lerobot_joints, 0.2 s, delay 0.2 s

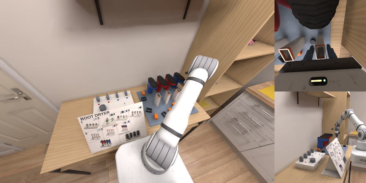R joints 52 51 76 0 53 -52, 462 -514 135, 0 0 -100, 0 -100 0, 44. Torso joints 581. Base. Head -17 47. Camera 0 127 792, 65 -20 -73, -29 -96 0
{"j1.pos": 52.1, "j2.pos": 51.2, "j3.pos": 76.2, "j4.pos": 0.2, "j5.pos": 52.5, "j6.pos": -52.3, "grip.pos": 40, "t1.pos": 581.4, "forward.pos": 0.0, "left.pos": 0.0, "turn_left.pos": 0.0, "pan.pos": -17.0, "tilt.pos": 47.1}

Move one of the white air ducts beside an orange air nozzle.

{"j1.pos": 52.1, "j2.pos": 51.2, "j3.pos": 76.1, "j4.pos": 0.2, "j5.pos": 52.6, "j6.pos": -52.3, "grip.pos": 23, "t1.pos": 581.4, "forward.pos": 0.2, "left.pos": 0.0, "turn_left.pos": 0.0, "pan.pos": -17.0, "tilt.pos": 47.1}
